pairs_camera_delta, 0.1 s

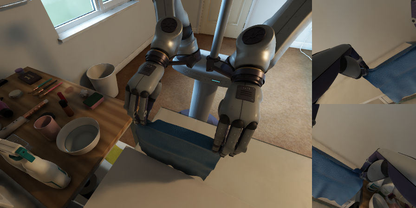R -35 40 420, -15 90 41, -45 31 -84, 0, tips 15 45 137, 23 60 137, 6 61 140, -12 53 134. L 143 98 348, -12 91 40, 39 -33 86, 0, tips 14 -44 137, 23 -54 138, 5 -58 140, -12 -53 134. Camera 1358, -5 -69 -73

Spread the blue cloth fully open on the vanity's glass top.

R: position x=+1 y=+8 z=+10 rotation rx=+0.0 ry=+0.0 rz=+0.0 thumb thumb_x=+5 thumb_y=+33 thumb_z=-15 index index_x=-1 index_y=-16 index_z=-7 middle middle_x=+0 middle_y=-14 middle_z=-7 ring ring_x=+0 ring_y=+0 ring_z=+0 | L: position x=+2 y=+9 z=+9 rotation rx=+0.0 ry=+0.0 rz=-0.1 thumb thumb_x=+6 thumb_y=-33 thumb_z=-15 index index_x=-2 index_y=+19 index_z=-9 middle middle_x=+0 middle_y=+14 middle_z=-8 ring ring_x=+0 ring_y=+0 ring_z=+0
